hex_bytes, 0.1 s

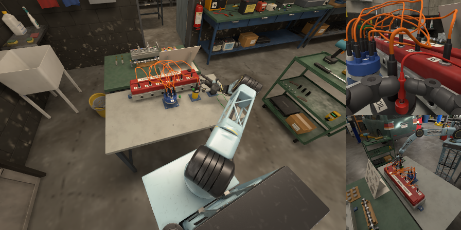R 240 823 940, -96 1 27, 27 6 96, 5, tips 0 -17 157, 30 116 164, 0 11 160, -30 117 163. Base. Camera 973, 0 81 59, 100 0 0

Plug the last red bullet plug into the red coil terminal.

7E0808806800800800FFF800800800800800800800800800800800800800800800
